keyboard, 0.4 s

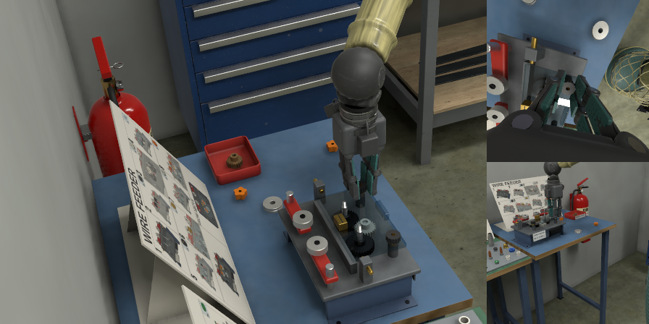R 117 879 1051, 0 100 -1, 96 0 27, 20. Camera 1009, -7 61 79, 99 11 0

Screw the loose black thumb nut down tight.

> q11 z12
